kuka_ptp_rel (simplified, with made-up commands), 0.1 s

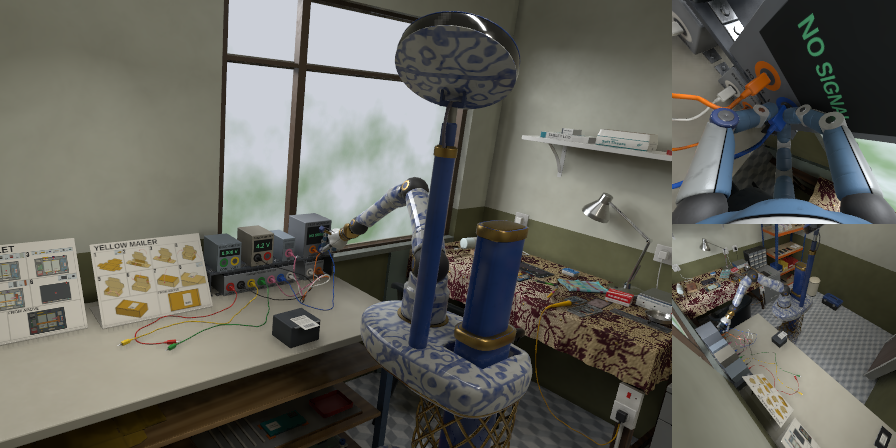R joints 37 54 31 88 -4 -6 35, 762 -134 151, 80 5 -60, 33 -87 37, 11, tips 0 -17 145, 5 4 142, -15 8 144. Torso joints 527. Base. Camera -876 1141 818, 75 -61 -26, -61 -79 9

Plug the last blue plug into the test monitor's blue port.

PTP_REL {A1 -0.19, A2 0.11, A3 -0.10, A4 -0.45, A5 0.06, A6 0.28, A7 0.02}
GRIP(7.7)
